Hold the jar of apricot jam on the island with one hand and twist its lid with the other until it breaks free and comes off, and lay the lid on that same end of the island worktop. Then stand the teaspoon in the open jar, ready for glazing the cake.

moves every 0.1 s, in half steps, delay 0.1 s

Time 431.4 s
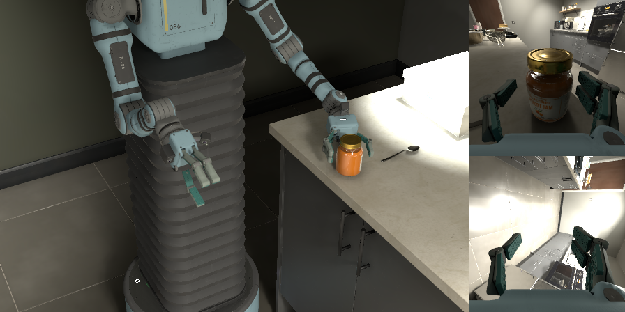C534 R478741570548546425527411463090e425745659 L577781665511518402401500489104e535744761

hold
hold
L497500495500500500488
L495502489500500500460
L495502491500500500460
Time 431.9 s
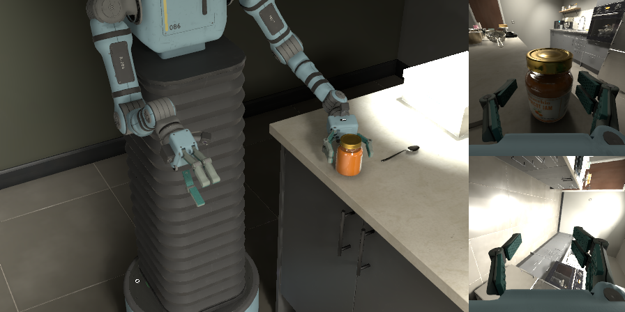C534 R478741570548546425527411463090e425745659 L576781664511517402401500489099e535744761

L498502496501500502460
L500500500501500502460
L499500503500500500490
L499500503500500500490
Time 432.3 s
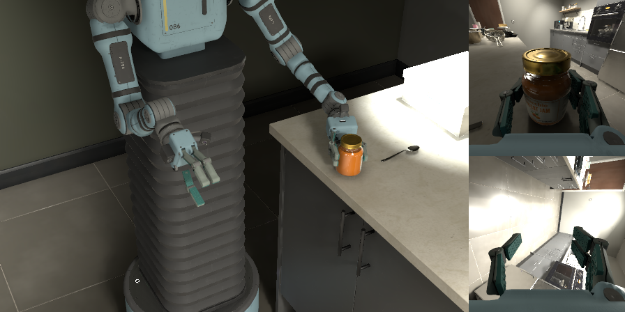C534 R478741570548546425527411463090e425745659 L576781664511517402401500489070e534744760

L501498502501500502490
L501486502
L501474502500500500500
L500464500
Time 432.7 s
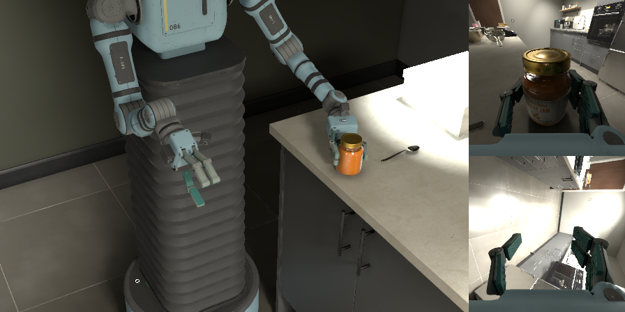C534 R478741570548546425527411463090e425745659 L576780664511518402401499489070e534744761

L497462499
L497474499
L497488499
hold
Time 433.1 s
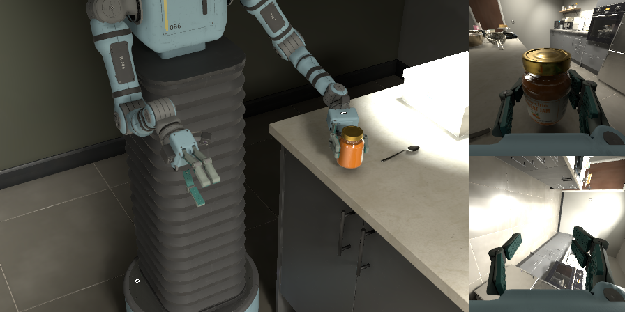C534 R478741570548546425527411463090e425745659 L576775664510518402401499489070e536742764

hold
hold
R498498501500500500497 L484498481497506499500
R498498501500500500497 L463498458493512499500
R498500501500500500497 L444496434493518499500
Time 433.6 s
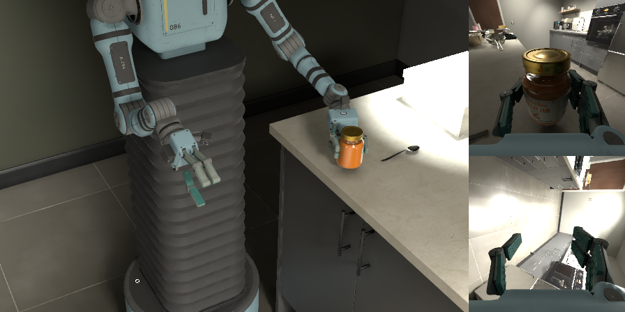C534 R478741570548546425527411463090e425745659 L575775662509517402400499491070e536743763

L431494418493522499500
L425492415496526500500
R500500500504500498500 L421492412496528500500
R509498504515504490500 L421492417497528499500
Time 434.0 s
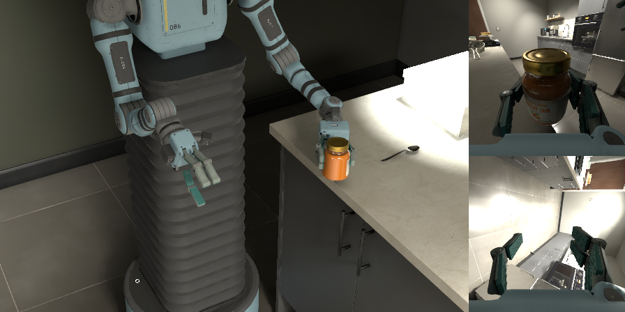C534 R478741570548546425527411463087e426745659 L560774644492511401400500508070e529749744

R519498511532510479500 L422490419499526498500
R533498521552516471500 L420488418502526499500
R542494530568522465500 L420486418504528498500
R546490537575526466500 L418484419504528495500
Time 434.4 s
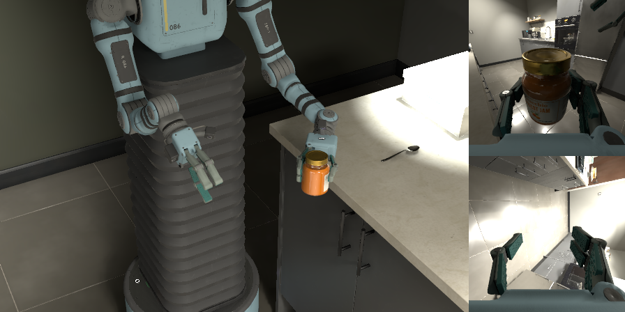C534 R483741573550558435509422438087e432740653 L544773627474510404403501526070e525749727

R546490542578528471500 L417482421508526494500
R547490548578530476500 L417480426510526493500
R546492555578534480500 L416478428509528491500
R546492559577536488500 L412474430508528489500
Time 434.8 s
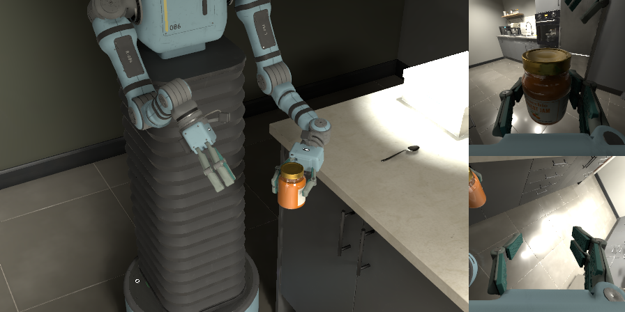C534 R493740582552576461479467408087e441731646 L527770610457517411410503544070e522744709

R545492562575536493500 L413472435510526488500
R538492557564530498500 L426474448510522488500
R526492547550524501500 L441476463508518489500
R514494527528512501500 L467484483505512493500
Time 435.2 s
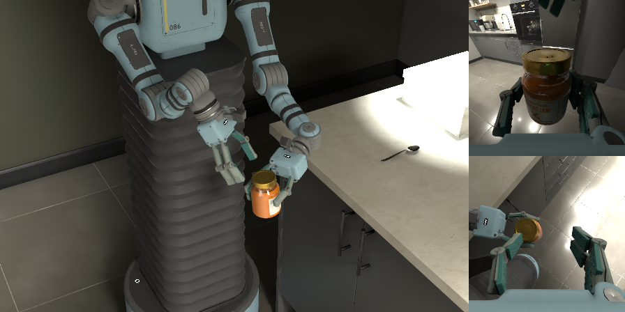C534 R501739592549586486458510410087e447723643 L512766598445525420419506558070e519737697

hold
R500498504502500499500
hold
hold
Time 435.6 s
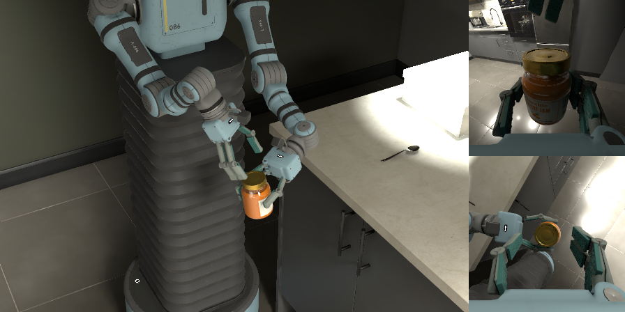C534 R503738595548588494453520414087e449720642 L508765596442529424422507562070e518734694

hold
R505506497504500507500
R512512494507500514500
R517516494509500522500
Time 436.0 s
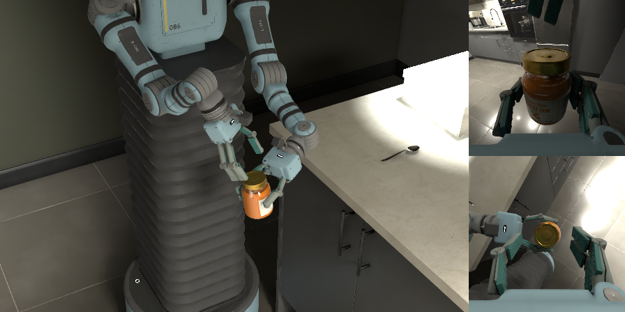C534 R504740595544590497452521415087e450717640 L508765596442529424422507562070e518734694

R516518496507498528497
R511518503507496530500
R505518509506496533492
R500522513502496530500
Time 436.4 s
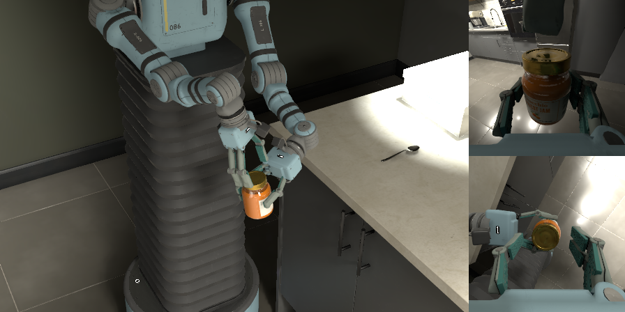C534 R507744595524597504450516415079e456704638 L508765596442528424422507562070e518734694

R497528513500496522500 L498496501
R500526509499496512497
R500522504498498505460
R501510502498500501460
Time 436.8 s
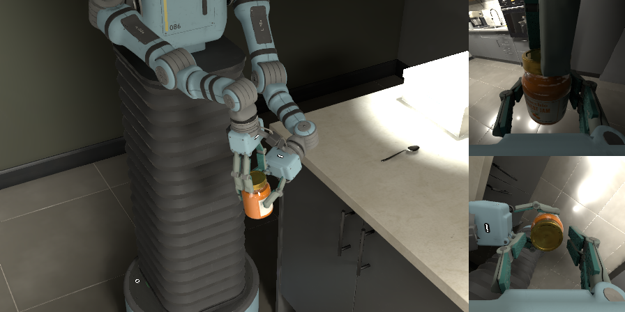C534 R507750596512599505451511414068e459698638 L508765596442528424422507562070e518734694

R500504500499500498460
R500500500499500498490
R500500500497498499490
R500498500497486499490
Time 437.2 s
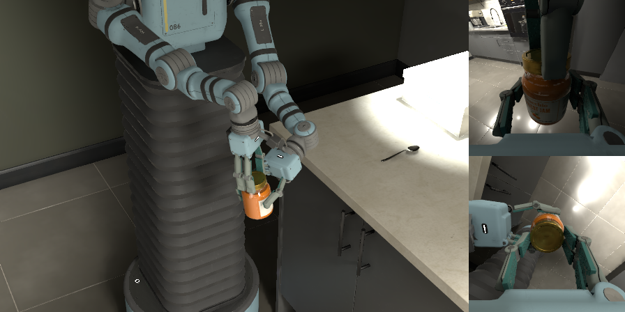C534 R507750596513599505451511414059e459699638 L508765596442529424422507562070e518734694

R500500500495468498500
R498500501492448497500
R499500503489434497500
R501498502489418497500
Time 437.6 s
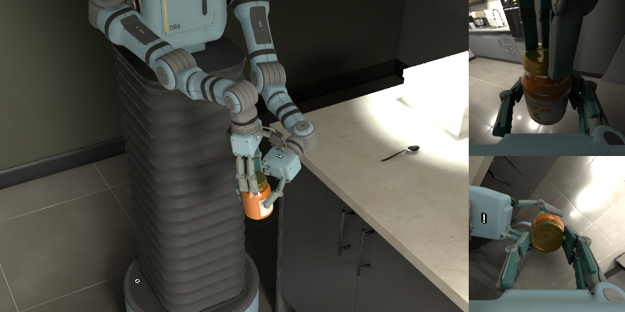C534 R506750596513599505480507402059e459699638 L508765596443528423421508561070e518735694

R500498500487406496500
R500498500486396494500
R500500500486392494500
R500498500484384495500
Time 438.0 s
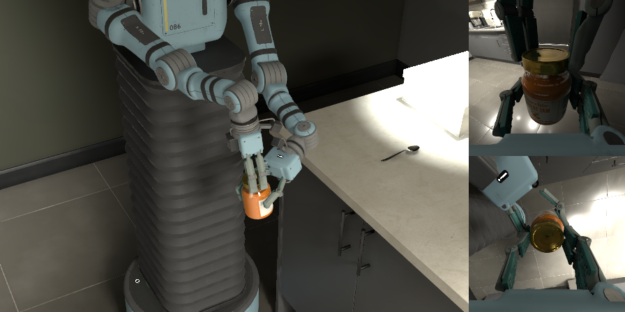C534 R507750596513599505550498413059e459699638 L508765596442529424422507562070e518734694

R500498500484386495500
R501498502486386494500
R501500502486384494500
R499500503486386494500
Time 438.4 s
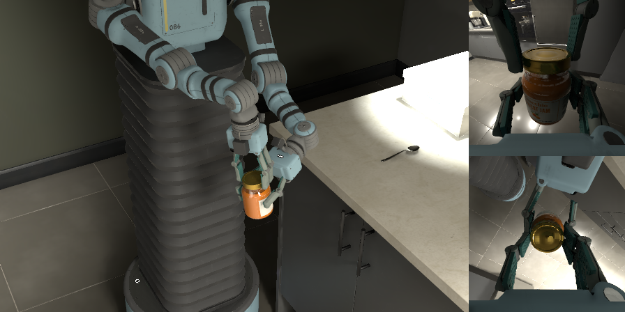C534 R507750596513599505597489479059e459698638 L508765596442529424422507562070e518734694

R499498503486384494500
R499498503486384494500
R499498503486386494500
R499500503486384494500
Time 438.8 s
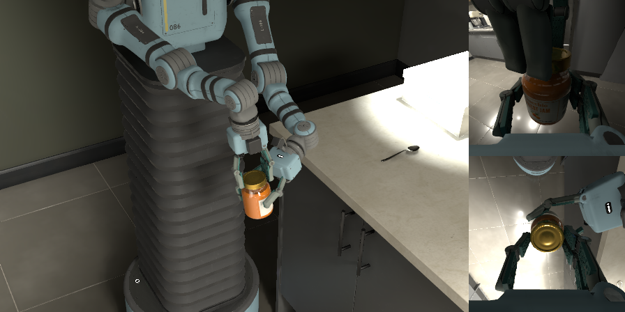C534 R507750596513599505580487558059e459698638 L508765596442529424422508562070e518734694

R499498503484384495500
R498498501486386494500
R498498501487386496500
R498498501487384496500
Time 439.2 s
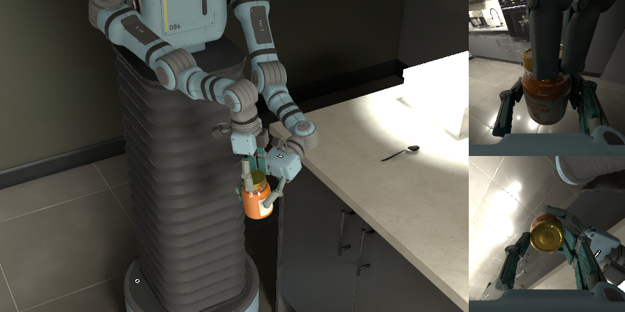C534 R507749596513599505509494599059e459698638 L508765596442529424422507562070e518734694

R499498503484386495500
R499496503484384495500
R496496502486386494500
R498496501486384494500
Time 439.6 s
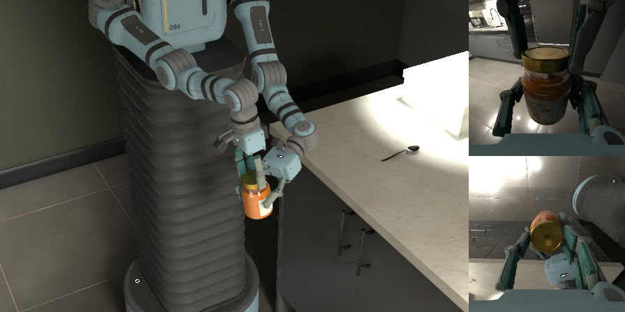C534 R507749596513599505433505574059e459699638 L508765596442529424422507562070e518734694

R498496501485390497500
R498492501487402496500
R498490501489426497500
R498494501495458498500
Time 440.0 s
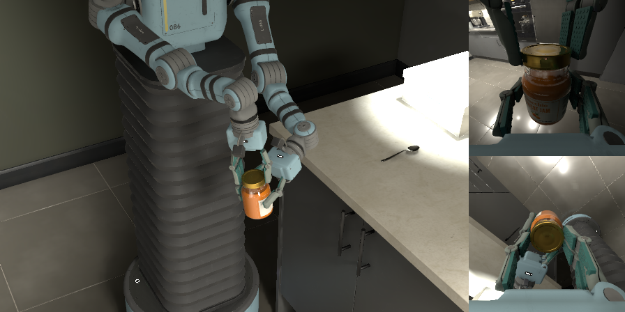C534 R507748596513599505402512514059e459699638 L508765596442529424422507562070e518734694

hold
hold
hold
hold
R498486501
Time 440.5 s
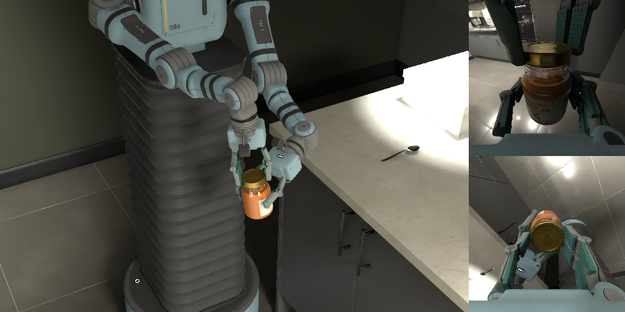C534 R506748596513599505401512508059e459698638 L508765596442529424422507562070e518734693

R496474500
R496468500
R494470501 L504498503498498501500
R496480502 L521504501496486502500
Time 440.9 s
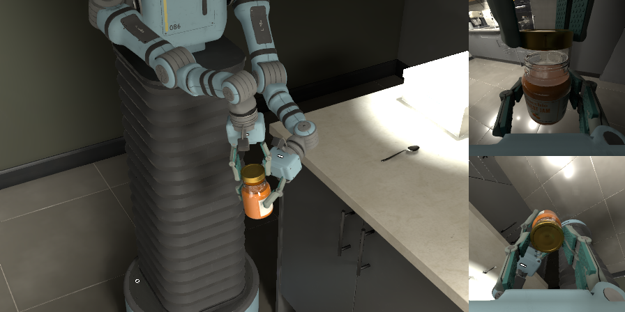C534 R506742596513599504401513508059e459697638 L508765596442528424422507562070e518734694

L544514502495470503500
R499498503 L572522513494454505500
R499500503502498499500 L592524525491442509500
R500508509507498492500 L602522537490436507500
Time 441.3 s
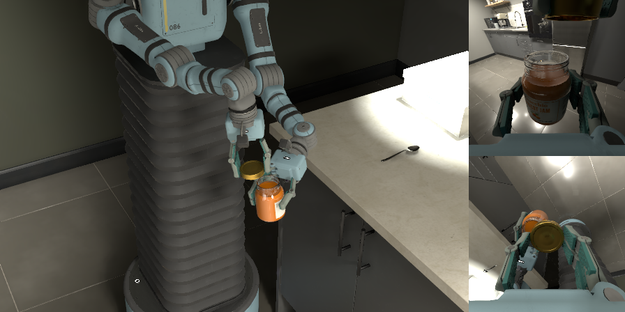C534 R506742596513599505401512507059e459696637 L522769598466523409407506536070e516742703

R502518517515496486500 L602518546489436505500
R500528522522494477500 L601514556489434505500
R499532528529494469500 L603512564491432505500
R496530531531494464500 L599508571492432502500
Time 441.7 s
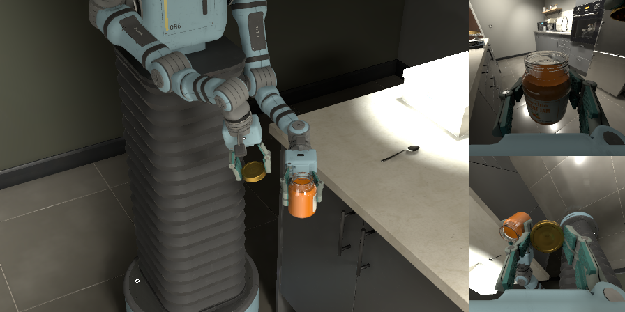C534 R506747600527594520404526507059e454702636 L543772609510516402400503491070e510750718

R495528534530492462500 L595504575492434502500
R493528535529494460500 L594500582492434502500
R492526538529494460500 L592496588493434499500
R491524539528496459500 L587494595495434498500
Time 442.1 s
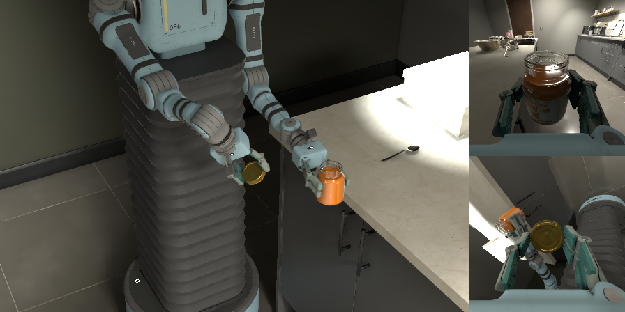C534 R505753607549578539413549510059e445714635 L563773625552512415415501448070e506752726

R489524539526498459500 L582490598496432500500
R485522541526500459500 L574490601496432500500
R483520542526502459500 L567490605496432500500
R483518545525504458500 L558490609496432500500
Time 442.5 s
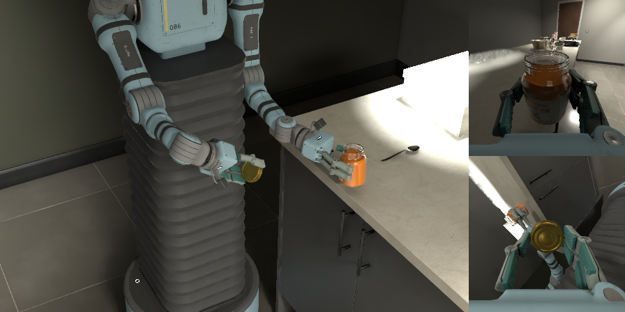C534 R503757615567553551430568521059e436727639 L579772646584510447447498415070e503753728

R483518545525508458500 L552490610496430500500
R481518546526510459500 L543492610496430502500
R481516546526512459500 L535494612497430504500
R478514545527516461500 L527500614498432505500
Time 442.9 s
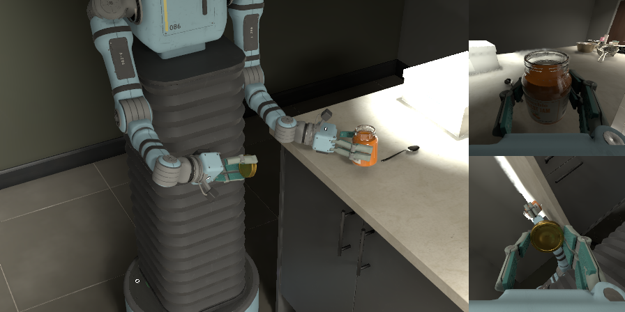C534 R500761624582523552454580538059e426738647 L588771668599511491492495400070e504752726

R477512543526518464500 L517506613500434504500
R476512541527522466500 L510512612502434508500
R474512538526524468500 L504520608505436509500
R474510529522520473500 L504530586505452509500
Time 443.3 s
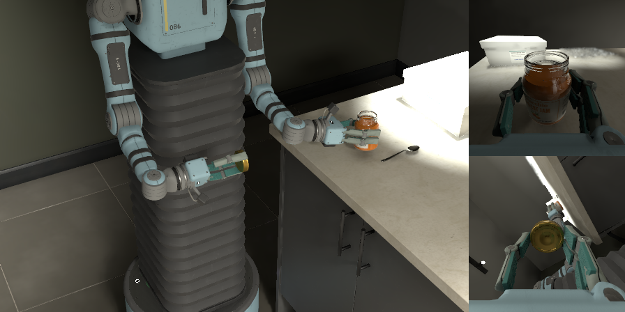C534 R495763632591494540480579557059e418747660 L591775691592516535536497407070e510751722

R479508520517516480500 L506538560503470505500
R488504511511510490500 L507530530501486502500
L504520512501496502522
hold
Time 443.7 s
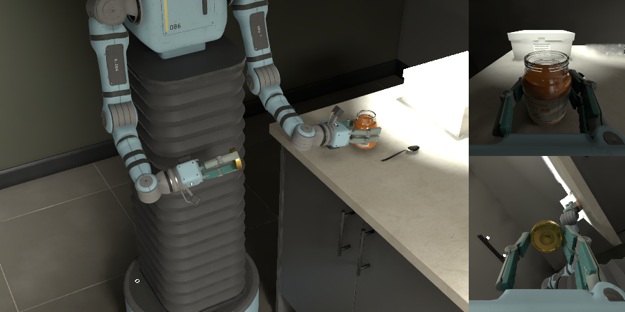C534 R492764634593483532492575565059e415750666 L593781699586517548549500413074e515750721

hold
hold
R500500500
hold
